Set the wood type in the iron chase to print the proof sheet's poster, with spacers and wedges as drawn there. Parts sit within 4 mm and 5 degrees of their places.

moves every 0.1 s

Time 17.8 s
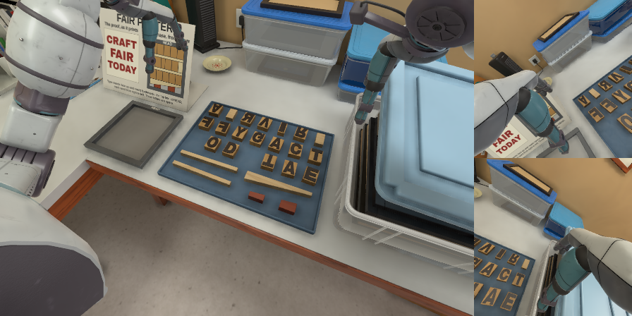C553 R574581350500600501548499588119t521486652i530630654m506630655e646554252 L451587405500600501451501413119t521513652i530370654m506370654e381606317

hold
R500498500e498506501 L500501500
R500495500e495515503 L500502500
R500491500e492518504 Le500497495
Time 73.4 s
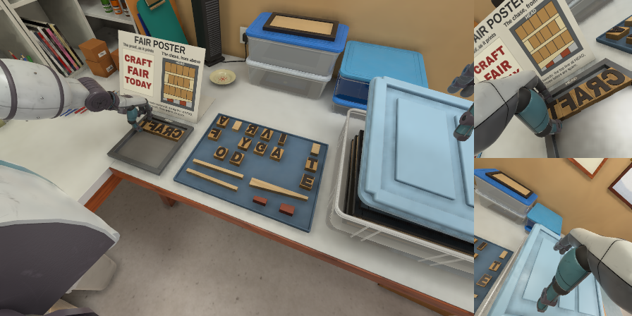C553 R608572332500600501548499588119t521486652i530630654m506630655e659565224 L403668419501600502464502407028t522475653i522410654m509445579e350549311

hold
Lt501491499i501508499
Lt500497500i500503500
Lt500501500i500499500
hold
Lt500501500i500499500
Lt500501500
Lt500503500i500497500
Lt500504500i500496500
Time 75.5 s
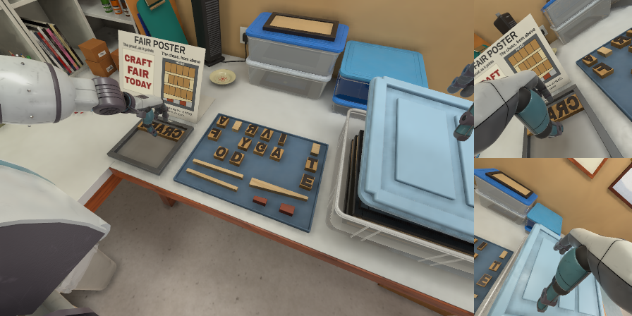C553 R608572332500600501548499588119t521486652i530630654m506630655e659565224 L427655403502600505467505406037t522481653i522403654m509445593e347544305

L548500465501498500500
L549500465501498499500
L549500465501498499500
L548499466501498500500
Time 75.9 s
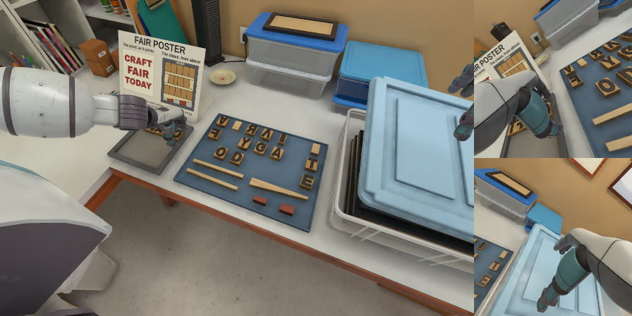C553 R608572332500600501548499588119t521486652i530630654m506630655e659565224 L450655386503600507471508405037t522481653i522403654m509445593e350547309

L549499466501498500500
L549499465501498500500
L549500465501498500500
L547501466501498500500e525524528
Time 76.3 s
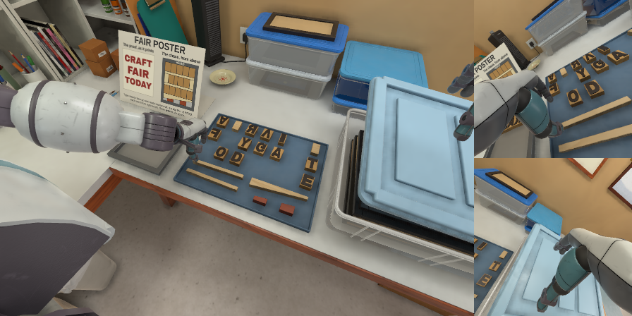C553 R608572332500600501548499588119t521486652i530630654m506630655e659565224 L471654372503600509474510404037t522481653i522403654m509445593e357556319

L544503469501498500500
L533508478
L519514486
L507511494500500500500
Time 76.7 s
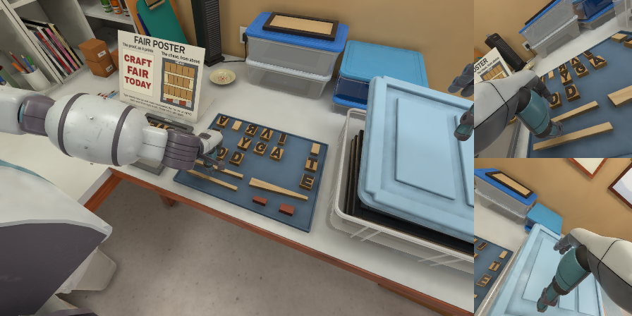C553 R608572331500600501548499588119t521486652i530630654m506630655e659565224 L483658363502599510475510404037t522481653i522403654m509445593e366566328

hold
hold
hold
L501503500t500498500i500501500
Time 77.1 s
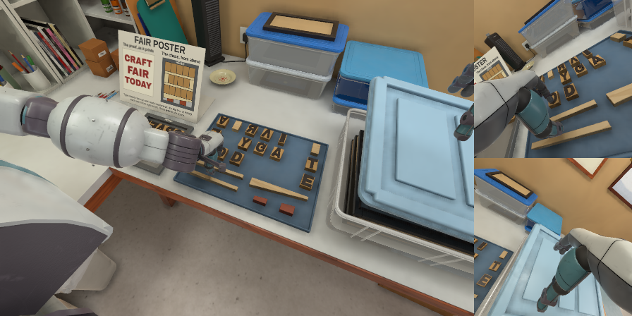C553 R608572332500600501548499588119t521486652i530630654m506630655e659565224 L483658363503599510475510404037t522481653i522403654m509445593e367566328

L501505501t500495500i500505500
L501506500t499491500i500508500
L501506500t500489500i501510500
L501506499t499489500i501511500
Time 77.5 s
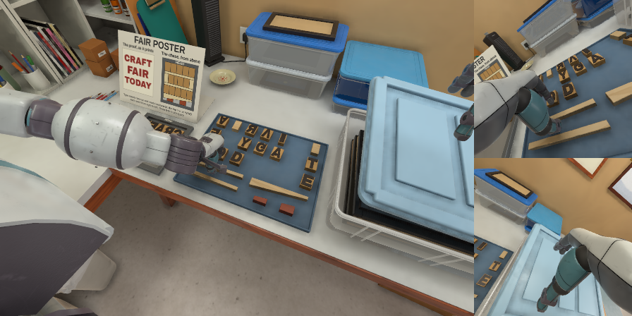C553 R608572332500600501548499588119t521486652i530630654m506630655e659565224 L484661363503599510475510404023t521472653i522412655m509445593e368568329

L501506499t500498500i500503500
L500506500t500498499i500504499m500501499
L500506500t500501500i500501500m500501500
L500506500t500497500i500503500
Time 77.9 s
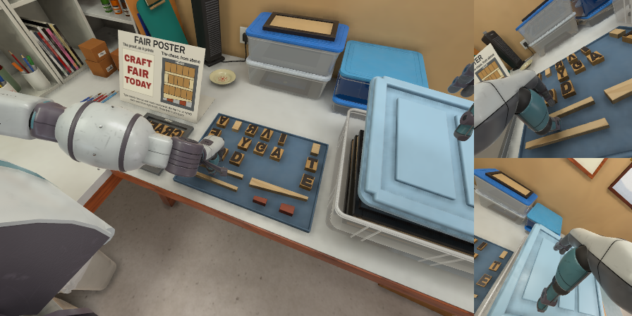C553 R608572332500600501548499588119t521486652i530630654m506630655e659565224 L484664363503599510475510404017t521469653i523417654m509446592e368569329

L500505500t500497501i500502501
L500505500t500496500
L500505500t500496499i500504499
L500505500t500499500i500501500
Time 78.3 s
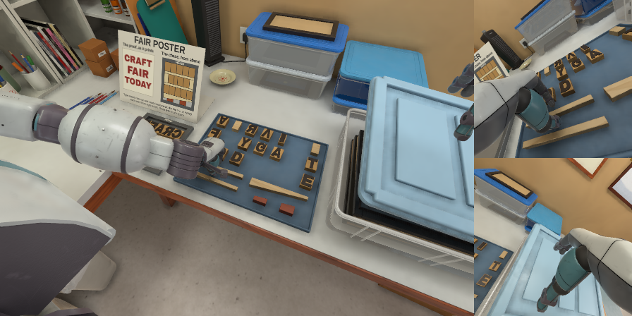C553 R608572332500600501548499588119t521486652i530630654m506630655e659565224 L484666363503599510475510404012t521465653i523419655m509446593e369570329

L500505500t500499500
L500505500
L500504500
L500503500
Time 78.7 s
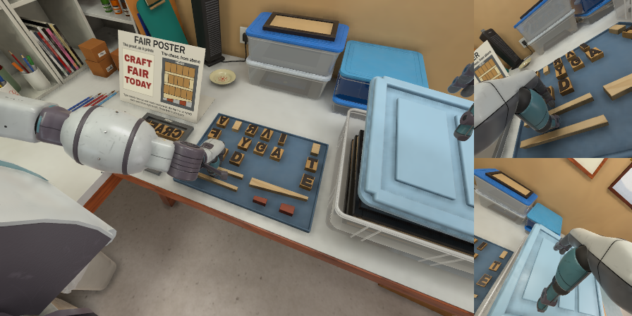C553 R608572332500600501548499588119t521486652i530630654m506630655e659565224 L484668363503599510475510404012t521465653i523419655m509446593e369571329

hold
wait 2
Lt500497500i501504500
Lt500495500i501506500
hold
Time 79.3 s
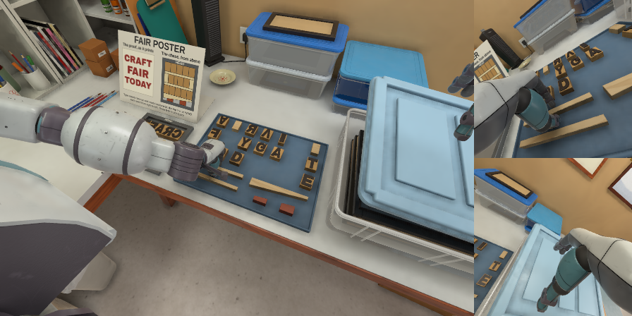C553 R608572332500600501548499588119t521486652i530630654m506630655e659565224 L484668363503599510475510404008t522462653i524422655m509446593e369571329

Lt500496500i501506500
Lt500496500i501505500
Lt500496500i501505500
Lt500496500i500502500
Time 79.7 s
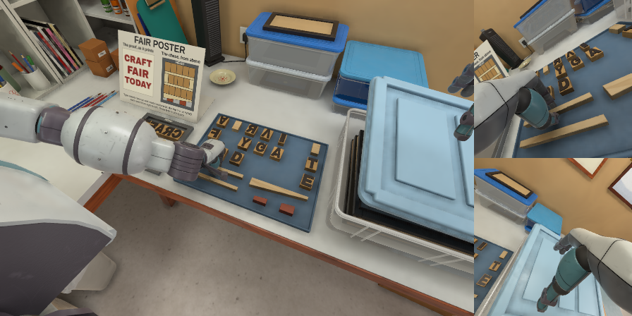C553 R608572332500600501548499588119t521486652i530630654m506630655e659565224 L484668363503599510475510404001t522458653i525427655m509446593e369571329

Lt500497499i500505499
Lt501493498i501509497m500500497
Lt501489496i502513495m500501496
L500494500
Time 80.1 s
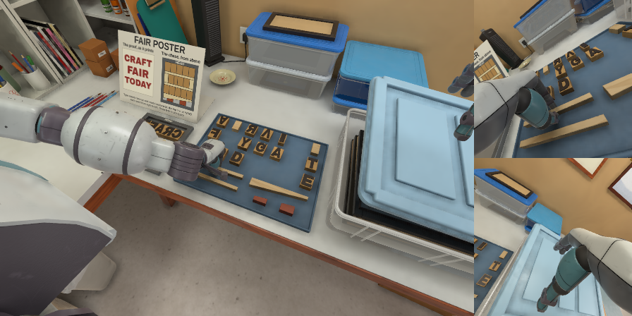C553 R608572332500600501548499588119t521486652i530630654m506630655e659565224 L484668363503599510475510404000t522457653i525430655m509447590e369571329

L500484500t501487496i502512496m500500496
L496475502m500500496
L489470505m500500496
L477475512m500500496
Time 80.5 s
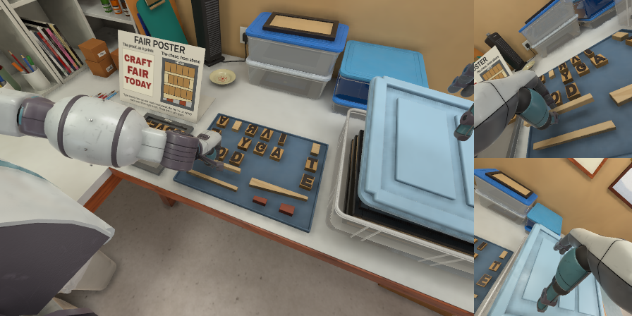C553 R608572332500600501548499588119t521486652i530630654m506630655e659565224 L482659364503599510475511404000t521457653i525430655m509447585e365566327

L463486519
L452496524500500501500m500500496
L449499525
L450499525
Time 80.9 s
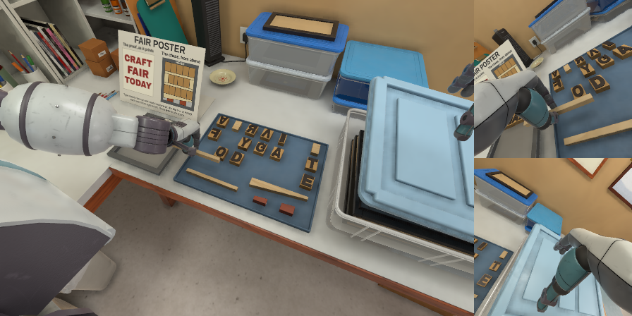C553 R608572332500600501548499588119t521486652i530630654m506630655e659565224 L461655374501599510475510404000t521457653i525430655m509447581e355554316

L450498525501501500500m500499498
L450498526
L450499525500500501500
L450499525500500501500m500498499e487483479
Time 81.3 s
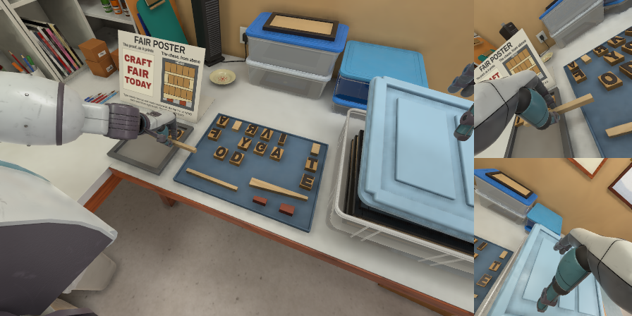C553 R608572332500600501548499588119t521486652i530630654m506630655e659565224 L439655385500599511474510404000t521457653i525430655m509446579e347544305

L450499526e489486480
L451500526e492489484
L452504522500500501500
L463507519
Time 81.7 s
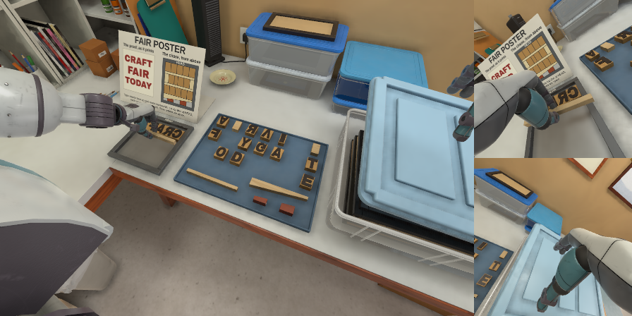C553 R608572332500600501548499588119t521486652i530630654m506630655e659565224 L421655394500599511474510404000t521457653i525430655m509444578e344539299

L478513512
L491515505
L497508501
hold
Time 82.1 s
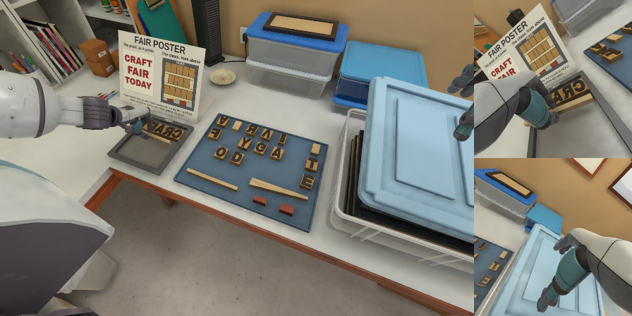C553 R608572332500600501548499588119t521486652i530630654m506630655e659565224 L414660397500599511474511404000t521457653i525430655m509444578e344540299

hold
hold
hold
L502505501500499502500
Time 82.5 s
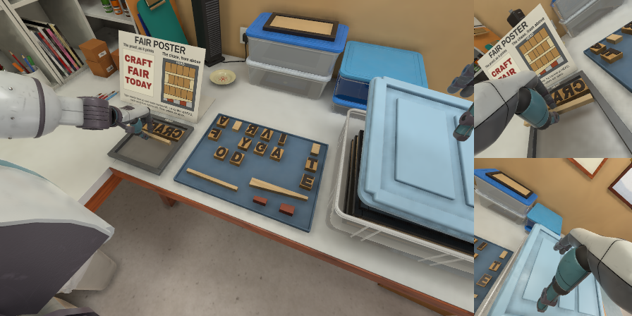C553 R608572332500600501548499588119t521486652i530630654m506630655e659565224 L414660397499599511474511404000t521457653i525430655m509444578e344540299

L503510502499498503500
L502511501
L502509500
L502505499500500501500
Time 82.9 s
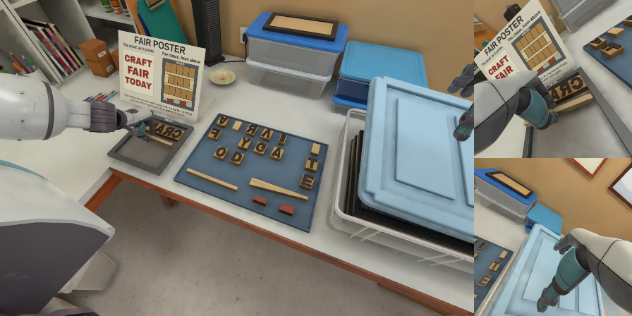C553 R608572332500600501548499588119t521486652i530630654m506630655e659565224 L415664397497599510475509404000t521457653i525430655m509444578e346542302

L504503498
L503504499500500499500
L501506499499500498500
L499508500498500496500
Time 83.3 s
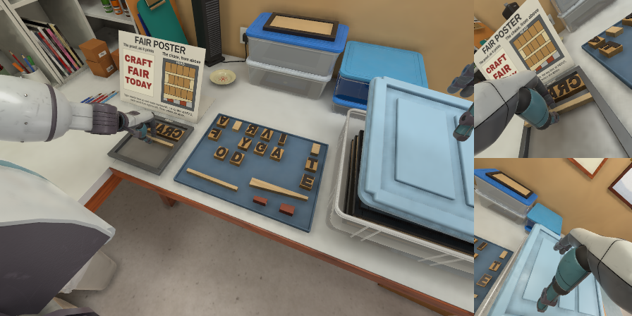C553 R608572332500600501548499588119t521486652i530630654m506630655e659565224 L416666397498600510475509403000t521457653i525429655m509444578e346543303

L498508501498500496500
L499505501499500497500
hold
hold
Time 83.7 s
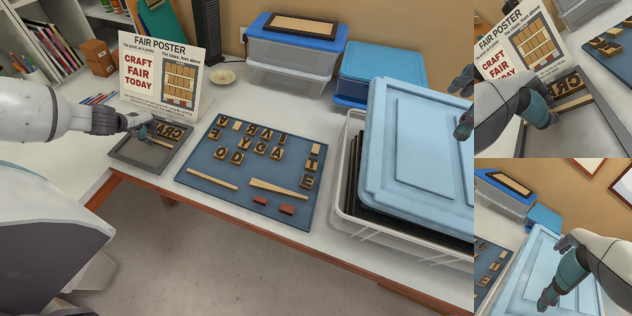C553 R608572332500600501548499588119t521486652i530630654m506630655e659565224 L416668397502600508476508403000t521457653i525429655m509444578e346544304

L499500500501500500500t502491497i501509497
L498500500503500499500t501497499i501503499
L498499500506500498500t500501500i500499500
L498498499509500498500
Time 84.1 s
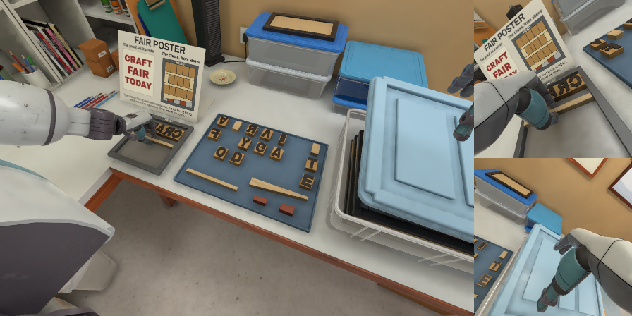C553 R608572332500600501548499588119t521486652i530630654m506630655e659565224 L415668397504599514476514404002t522458653i525428655m509444578e346543303

L499497499512500497500t499501500
L500498499513500496500i500499500
L500498500512500497500t500503500i500497500
L500498501509500498500t500507500i499491500m500502503
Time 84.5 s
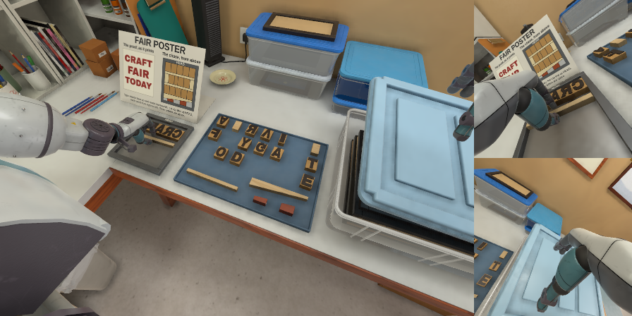C553 R608572332500600501548499588119t521486652i530630654m506630655e659565224 L415667398507595529477530407004t521460653i525427655m509444578e345544301

L502498504506500498500t500510500i498489500m500501504
L504499507t500511500i498488500m500502509
L505500511t500511500i498489499m500501509
L506500515499500500500t500511500i498489499m500503506
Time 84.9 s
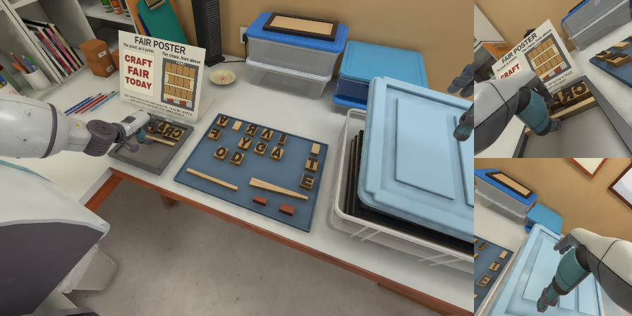C553 R608572332500600501548499588119t521486652i530630654m506630655e659565224 L417666401509594534477535409021t521472653i523413655m509446587e346545303

L506499517498500501500t501511500i499489500m500501504
L506499517498500501500m499499504
L506500516498500501500
L507500516498500500500t500502500i500499500
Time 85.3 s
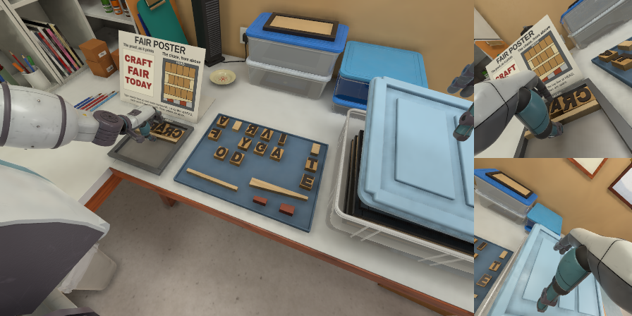C553 R608572332500600501548499588119t521486652i530630654m506630655e659565224 L419666409508595531477532408038t522482653i522403655m508446593e348547307

L507500516498500500500m500499501
L507500516498500501500
L506499514
L503499510
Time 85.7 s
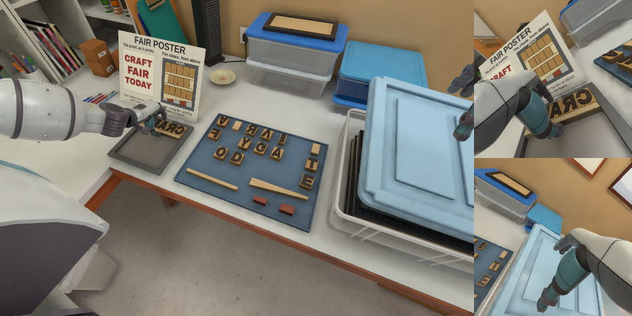C553 R608572332500600501548499588119t521486652i530630654m506630655e659565224 L422666415507596528477529407039t521483653i522403655m508446593e350550310

L502499505
L501499502
L499499499499500500500
L498497496t500498500
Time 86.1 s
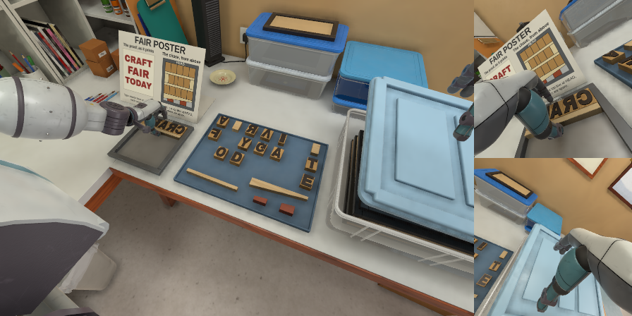C553 R608572332500600501548499588119t521486652i530630654m506630655e659565224 L422666415507596528477529407040t521484653i522403655m508446593e351550311

L499487496499500500500t500498500
L504478497499500500500
L521476496498501499500t500498500
L539481493497502498500
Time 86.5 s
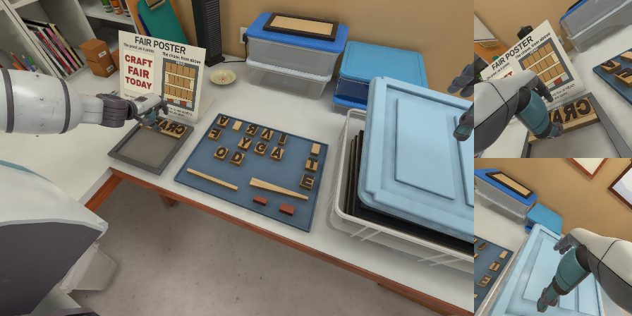C553 R608572332500600501548499588119t521486652i530630654m506630655e659565224 L425658414508596526476527407038t521483653i522403655m508446593e349547308

L552490491497502498500
L558497490497502498500
L560500489496503497500
L560500489496503497500e520513526
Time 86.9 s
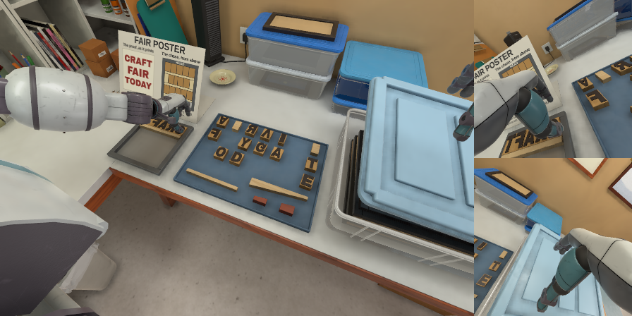C553 R608572332500600501548499588119t521486652i530630654m506630655e659565224 L452656409513597520474523406037t521481653i522403655m508446593e354552315

L560499489496502497500e522513527
L563498489496502497500e526515529
L563500489496503498500e528515529
L560500490496502497500
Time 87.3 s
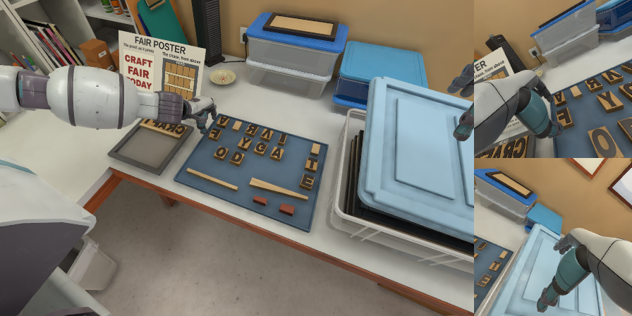C553 R608572332500600501548499588119t521486652i530630654m506630655e659565224 L479655405517597514471519406037t521481653i522403655m508446593e364558327

L559500489496502497500
L559500489496502497500
L560498490497502497500e536512528
L560499489497502497500
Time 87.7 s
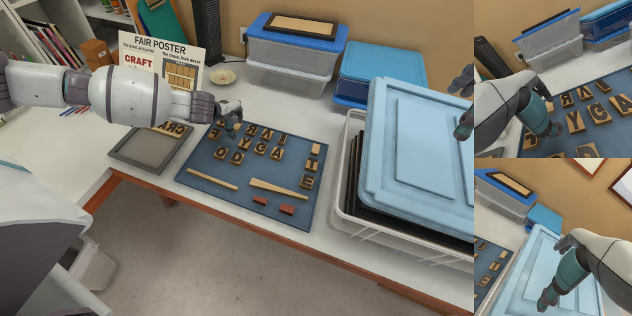C553 R608572332500600501548499588119t521486652i530630654m506630655e659565224 L501655400522597509470515406037t521481653i522403655m508446593e378565339

L560499489496502497500
L560500489496502497500
L559499490496502498500e544512522
L559500489496502498500e545510521
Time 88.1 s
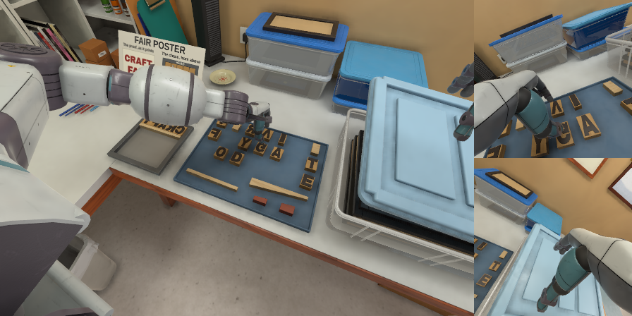C553 R608572332500600501548499588119t521486652i530630654m506630655e659565224 L530655395526597501467510406037t521481653i522403655m508446593e396571350

L560499489497502497500e546511518
L560500488496502497500e547512516
L560499490496502497500e548511514
L559500490496502497500e549511512
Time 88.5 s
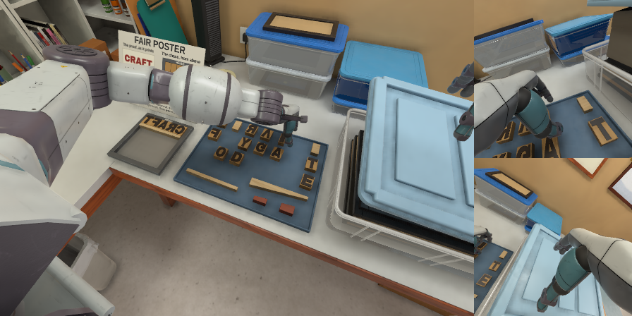C553 R608572332500600501548499588119t521486652i530630654m506630655e659565224 L556655391530595495465506407037t521481653i522403655m508446593e417575357

L558500489497501497500e549510509
L555501490497501497500e547510506
L541507492498501498500e536511502
L523514495499501499500e522511500
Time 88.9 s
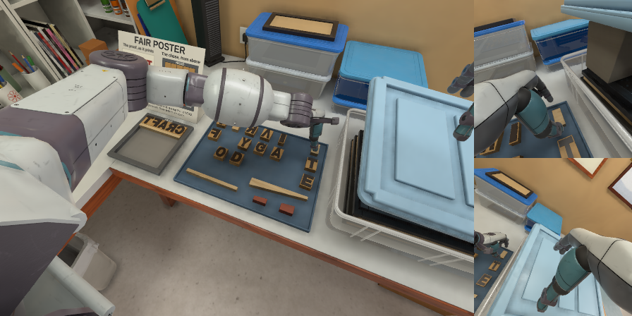C553 R608572332500600501548499588119t521486652i530630654m506630655e659565224 L576656388532594490463503407037t521481653i522403655m508446593e436580360

L509511498
hold
hold
hold
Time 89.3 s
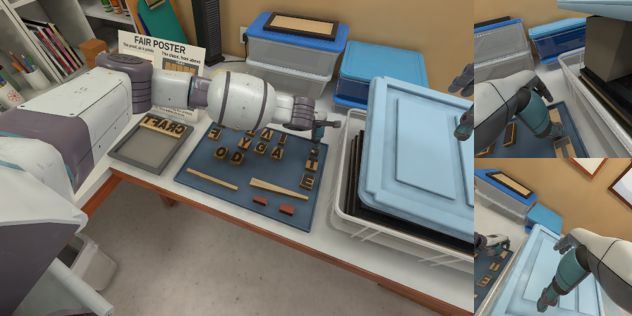C553 R608572332500600501548499588119t521486652i530630654m506630655e659565224 L578658387533594490463503407037t521481653i522403655m508446593e439581360

hold
hold
L500507502502500499500
L499514502503499498500
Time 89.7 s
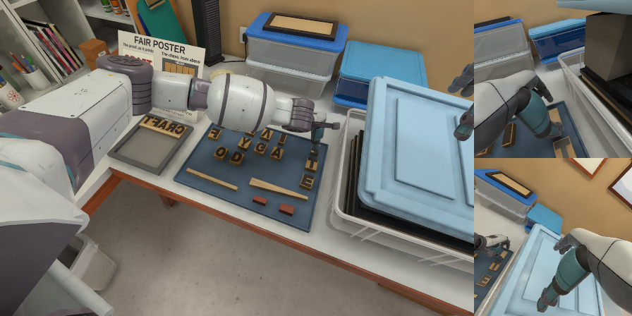C553 R608572332500600501548499588119t521486652i530630654m506630655e659565224 L578660387533594492463505407037t521481653i522403655m508446593e438582360

L498518501
L499517501501500499500
L500514500
L500511498
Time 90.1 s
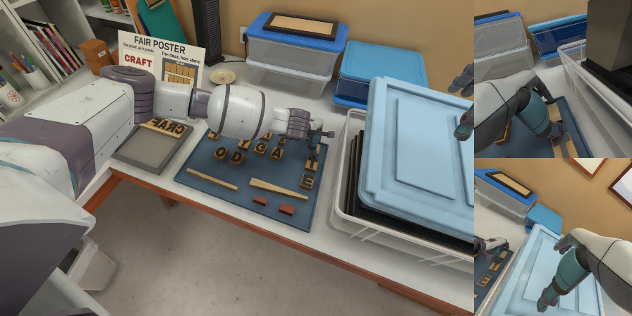C553 R608572332500600501548499588119t521486652i530630654m506630655e659565224 L578667387534594493464506407037t521481653i522403655m508446593e438587358

L500506499e502500500
hold
hold
hold
Lt500499500i500502500
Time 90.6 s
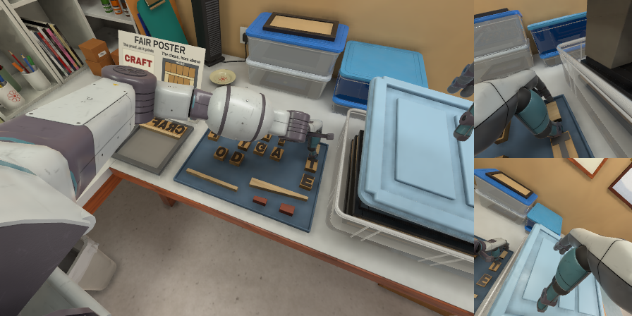C553 R608572332500600501548499588119t521486652i530630654m506630655e659565224 L578668387534594493464506407037t521481653i522403655m508446593e439587358

Lt500495500i500505500
Li500505500
Li500505500
Lt500496500i500506500
hold
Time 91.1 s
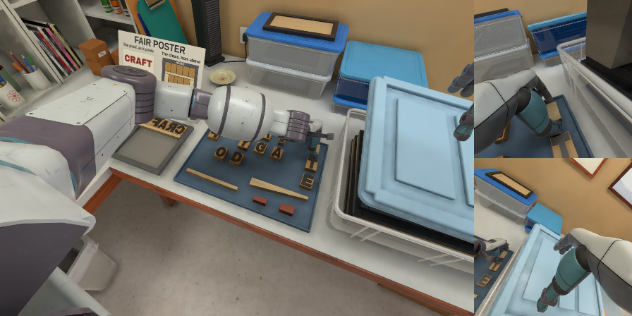C553 R608572332500600501548499588119t521486652i530630654m506630655e659565224 L578668387534594493464506407030t521477653i522408655m508446593e439587358

Lt500499500i500503500
Lt501494499i501507499m500500497
Lt501490498i502511498m500501496
Lt501489498i502512498
L500498500t501487498i502513498m500500496
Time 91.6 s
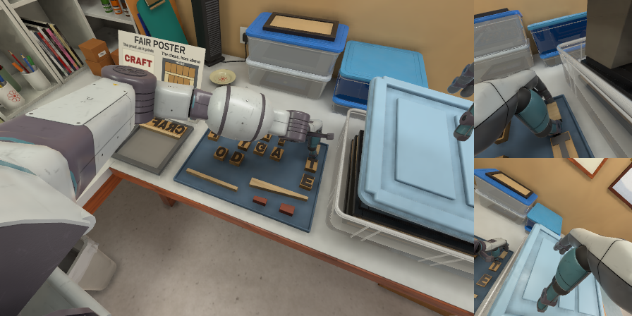C553 R608572332500600501548499588119t521486652i530630654m506630655e659565224 L578668387534594493464506407028t521476653i522410655m508446589e439587358

L500488500m500500496
L498477500m500500496
L487470500i501512498m500500496
L472473500e471480502
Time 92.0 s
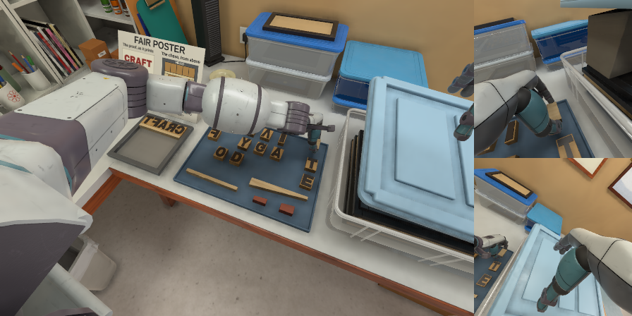C553 R608572332500600501548499588119t521486652i530630654m506630655e659565224 L576660387534594493464507407028t521476653i522410655m508446585e435584359

L455482502m500500496e457481498
L443493502e446486492
L436501501m501500497e442489488
L436500502m500499497e442486485
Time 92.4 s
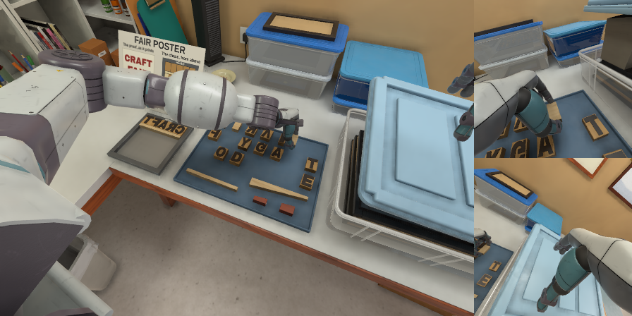C553 R608572331500600501548499588119t521486652i530630654m506630655e659565224 L550655387535594494464507407028t521476653i522410655m509446581e414577355

L437500502e444484481
L438499502e446483478
L437500501e447482476
L437501501e449482474
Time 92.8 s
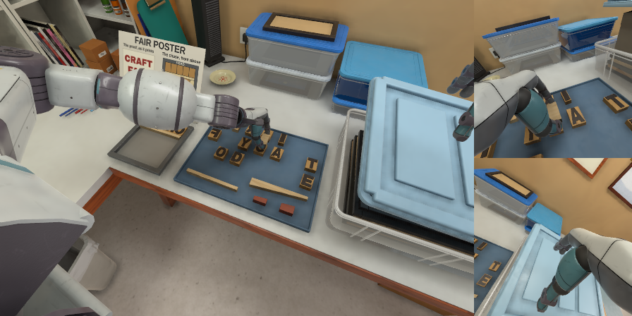C553 R608572332500600501548499588119t521486652i530630654m506630655e659565224 L527655388535594494464507407028t521476653i522410655m508445579e390571346

L437500502e451480472
L437499502e454479470
L437500501e457480468
L438499501e460478467
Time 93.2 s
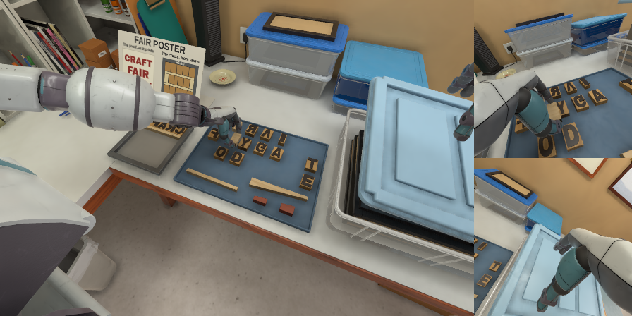C553 R608572332500600501548499588119t521486652i530630654m506630655e659565224 L496655388535594493464507407028t521476653i522410655m508445579e370562333

L438500502
L438500502
L438500502
L438499502
